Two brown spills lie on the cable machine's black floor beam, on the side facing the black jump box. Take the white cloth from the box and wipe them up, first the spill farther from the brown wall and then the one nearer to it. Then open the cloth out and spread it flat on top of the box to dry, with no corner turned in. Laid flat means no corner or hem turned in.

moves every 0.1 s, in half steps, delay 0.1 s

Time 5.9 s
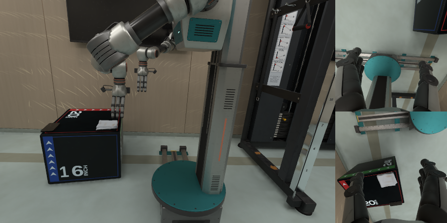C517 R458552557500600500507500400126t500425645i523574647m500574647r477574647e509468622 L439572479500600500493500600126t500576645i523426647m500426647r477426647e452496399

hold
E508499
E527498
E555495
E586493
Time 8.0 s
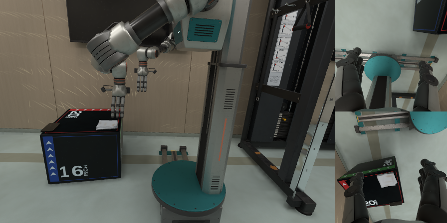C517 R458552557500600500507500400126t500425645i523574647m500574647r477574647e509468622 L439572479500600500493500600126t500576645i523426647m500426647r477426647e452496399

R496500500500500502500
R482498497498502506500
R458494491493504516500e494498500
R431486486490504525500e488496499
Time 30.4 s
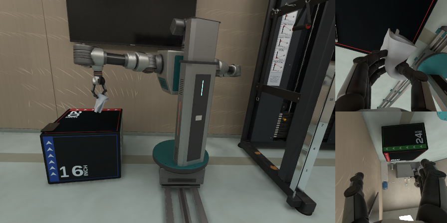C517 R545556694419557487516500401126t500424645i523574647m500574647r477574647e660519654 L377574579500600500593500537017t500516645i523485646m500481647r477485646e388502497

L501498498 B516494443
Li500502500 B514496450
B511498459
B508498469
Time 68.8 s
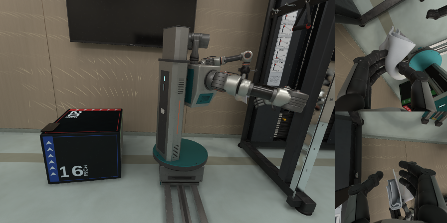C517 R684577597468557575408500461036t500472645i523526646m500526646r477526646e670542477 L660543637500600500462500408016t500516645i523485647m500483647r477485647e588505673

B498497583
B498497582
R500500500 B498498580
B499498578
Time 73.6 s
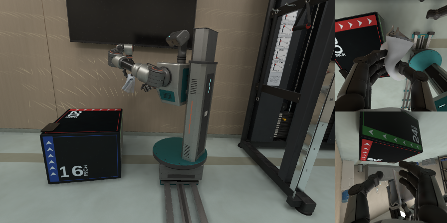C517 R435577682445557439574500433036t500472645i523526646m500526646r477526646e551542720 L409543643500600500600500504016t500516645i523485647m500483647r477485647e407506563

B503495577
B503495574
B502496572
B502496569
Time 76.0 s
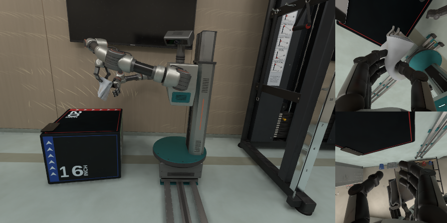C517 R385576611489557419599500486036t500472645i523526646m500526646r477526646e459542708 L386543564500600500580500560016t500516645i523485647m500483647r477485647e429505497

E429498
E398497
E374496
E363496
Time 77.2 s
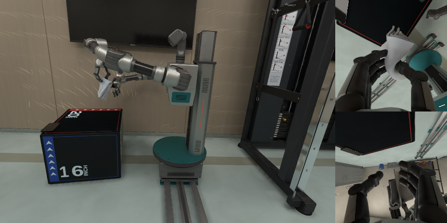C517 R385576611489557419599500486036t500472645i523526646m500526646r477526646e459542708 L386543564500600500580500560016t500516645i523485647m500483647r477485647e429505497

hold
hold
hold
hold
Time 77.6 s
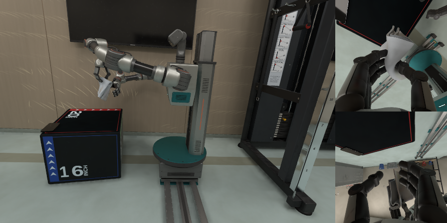C517 R385576611489557419599500486036t500472645i523526646m500526646r477526646e459542708 L386543564500600500580500560016t500516645i523485647m500483647r477485647e429505497

hold
hold
hold
R498500468500498500500
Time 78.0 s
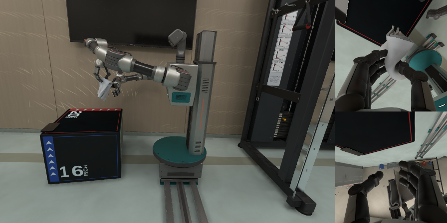C517 R385576611489557419599500486036t500472645i523526646m500526646r477526646e459542708 L386543564500600500580500560016t500516645i523485647m500483647r477485647e429505497

R497500438500496500500
R495500428500496500500
R495498430500496500500
R495500434500496500500
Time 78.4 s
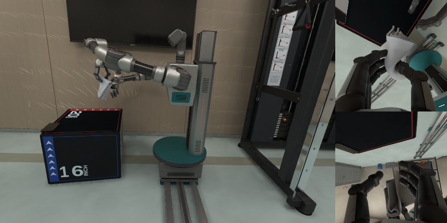C517 R385576596492557419599500490036t500472645i523526646m500526646r477526646e451543700 L386543564500600500580500560016t500516645i523485647m500483647r477485647e429505497

R497502440500496500500
R497504450
R494506456
R496508458
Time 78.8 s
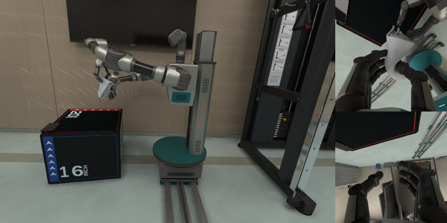C517 R384577584493557418600500491036t500472645i523526646m500526646r477526646e444544693 L386542564500600500580500560016t500516645i523485647m500483647r477485647e429505497

R498508462
R498504478
hold
hold
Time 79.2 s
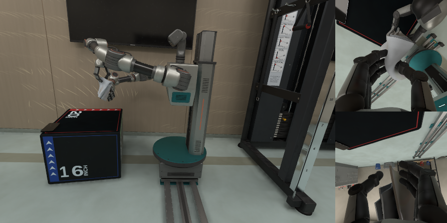C517 R383578579493557418600500491036t500472645i523526646m500526646r477526646e441545690 L386543564500600500580500560016t500516645i523485647m500483647r477485647e429505497

hold
hold
hold
Rt500501500i500499500m500499500r500499500
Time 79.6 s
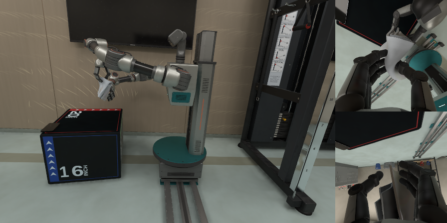C517 R383578579493557418600500491036t500472645i523526646m500526646r477526646e441545690 L386543564500600500580500560016t500516645i523485647m500483647r477485647e429505497

Rt500505500i500496500m500496500r500496500
hold
Ri500496500m500496500r500496500
Rt500505500i500496500m500496500r500496500
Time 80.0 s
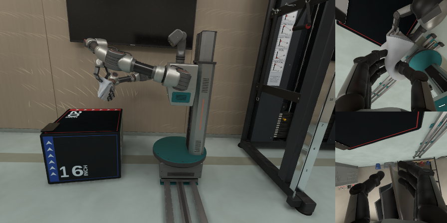C517 R383578579493557418600500491028t500476645i523523646m500523646r477523646e441545690 L386543564500600500580500560016t500516645i523485647m500483647r477485647e429505497

Rt500505500i500496500m500496500r500496500
Ri500496500m500496500r500496500
Rt500505500i500496500m500496500r500496500
Rt500504500i500496500m500496500r500496500
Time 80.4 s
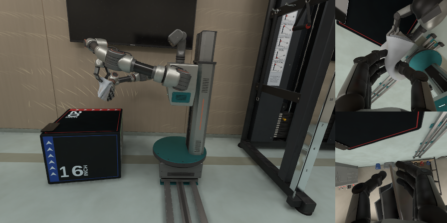C517 R383578579493557418600500491020t500481645i523518646m500518646r477518646e441545690 L386543564500600500580500560016t500516645i523485647m500483647r477485647e429505497

Rt500504500i500496500m500496500r500496500
Rt500504500i500496500m500496500r500496500
Rt500504500i500496500m500496500r500496500
Rt500504500i500496500m500496500r500496500
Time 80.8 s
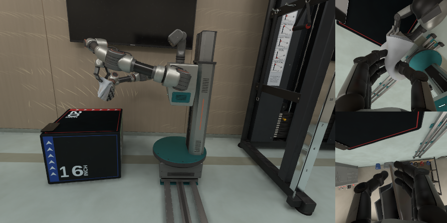C517 R383578579493557418600500491011t500485645i523514646m500514646r477514646e441545690 L386543564500600500580500560016t500516645i523485647m500483647r477485647e429505497

Rt500504500i500496500m500496500r500496500
Rt500504500i500496500m500496500r500496500
Rt500504500i500496500m500496500r500496500
Rt500504500i500496500m500496500r500496500
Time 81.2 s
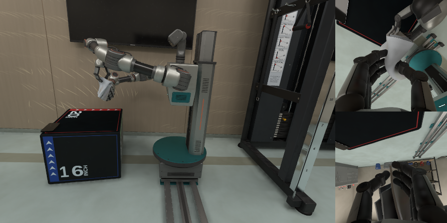C517 R383578579493557418600500491003t500489645i523510646m500510646r477510646e441545690 L386543564500600500580500560016t500516645i523485647m500483647r477485647e429505497

Rt500505500i500496500m500495500r500496500
Rt500505500i500495500m500495500r500495500
Rt500506499i500495500m500494499r500495500
Rt500502499i500495500m500497499r500495500
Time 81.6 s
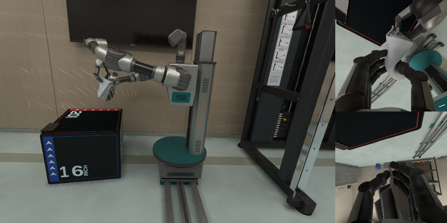C517 R383578579493557418600500491001t500490646i523505647m500509648r477505647e441545690 L386543564500600500580500560016t500516645i523485647m500483647r477485647e429505497

Rt500503499i500498500m500496499r500497500
Rt500508497i500499499m500494498r500499499
Rt500512495i500498498m500491497r500497498
Rt500515494i500496498m500490496r500496498
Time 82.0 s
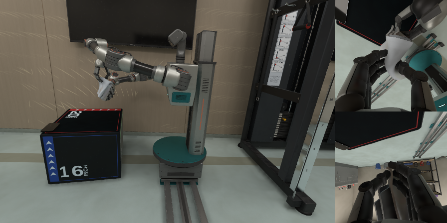C517 R383578579493557418600500491001t500491646i523502646m500510648r477502646e441545690 L386543564500600500580500560016t500516645i523485647m500483647r477485647e429505497

Rt500514493r500496498
hold
Rt500513494
hold
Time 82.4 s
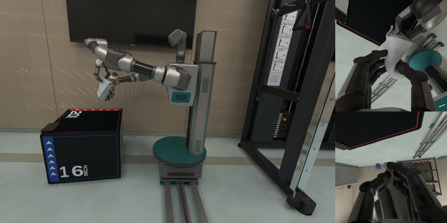C517 R383578579493557418600500491000t500493646i523499645m500511648r477500645e441545690 L386543564500600500580500560016t500516645i523485647m500483647r477485647e429505497

hold
hold
hold
hold
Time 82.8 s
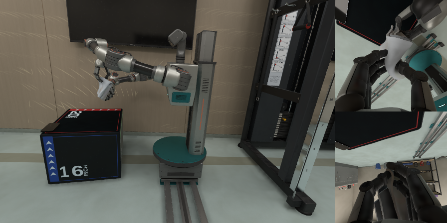C517 R383578579493557418600500491000t500493646i523499645m500511648r477500645e441545690 L386543564500600500580500560016t500516645i523485647m500483647r477485647e429505497

hold
hold
hold
hold
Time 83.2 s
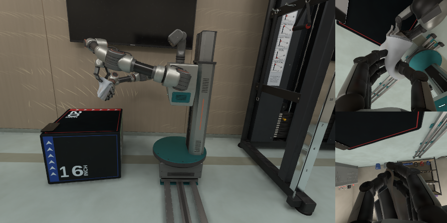C517 R383578579493557418600500491000t500493646i523499645m500511648r477500645e441545690 L386543564500600500580500560016t500516645i523485647m500483647r477485647e429505497

R496488514 L502506492
R494474526 L504510486
R494466528 L504512484
R494464522 L504512482
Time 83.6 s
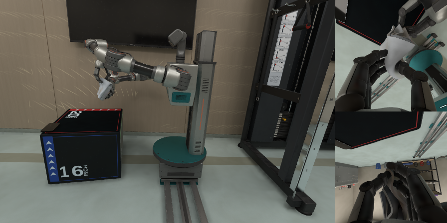C517 R382574583493557418600500491000t500493646i523499645m500511648r477500645e443543692 L386544562500600500580500560016t500516645i523485647m500483647r477485647e429507494

R494462516 L504512482
R496460512 L504512482
R498458510e500470506 L504512482
R500460508e500476504 L504512484
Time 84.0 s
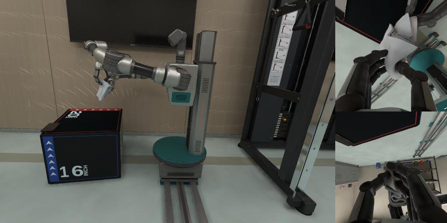C517 R381565586493557418600500491000t500493646i523499645m500511648r477500645e443538694 L388547558500600500580500560016t500516645i523485647m500483647r477485647e430509489

R500460504e500482502 L502512484
R498458500 L504514484
R500456494 L504514482
R502456490 L504512482
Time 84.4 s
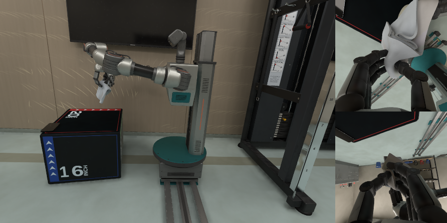C517 R381555587493557418600500491000t500493646i523499645m500511648r477500645e443533694 L388550554500600500580500560016t500516645i523485647m500483647r477485647e430510484

R504456486 L504512482
R504458482 L504512484
R504476488 L502506490
R502492498m500488496
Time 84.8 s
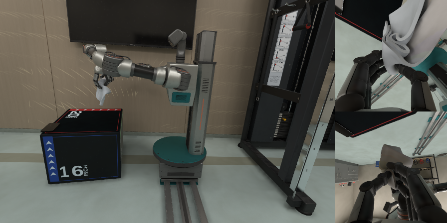C517 R382547583493558419600500491000t500493646i523499645m500511648r477500645e441529692 L389552551500600500580500560016t500516645i523485647m500483647r477485647e430512481

hold
hold
hold
R498496500
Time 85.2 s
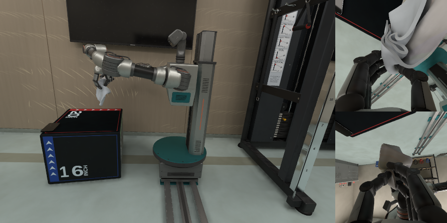C517 R382547583493558418600500491000t500493646i523499645m500511648r477500645e441529692 L389552551500600500580500560016t500516645i523485647m500483647r477485647e430512481

R498494500 L500496500t500501500i500498500m500499500r500498500
R500494500 L500494500t500508500i500491500m500493500r500491500
R502494500 L500494500t500515500i500485500m500487500r500485500
R500492500500498502500 L500494500t500516500i500485500m500487500r500485500
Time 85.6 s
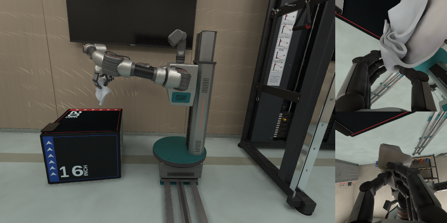C517 R382546583493557418600500491000t500493646i523499645m500511648r477500645e441529692 L389551551500600500580500560026t500522645i523479647m500477647r477479647e430511481

R500492500504496502500 L500494498
R502490502508492504500 L502492492
R506488502512488508500 L504488484m500498499
R506488502518480512500 L508484468e510486470
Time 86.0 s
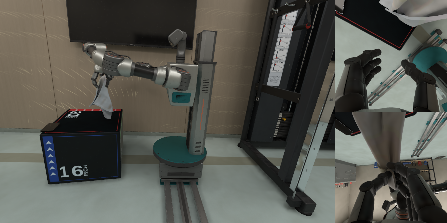C517 R383544584496562421600504498000t500493646i523499645m500511648r477500645e440526690 L389549549500600500580500560047t500533645i523469647m500469647r477469647e431510480

R506486504524472514500 L513480452e518472454
R510484504526466514500 L513476442500498500500e523474448
R510482504526462514500 L513476438502494500500
R508482504526460512500 L513484444504484500500
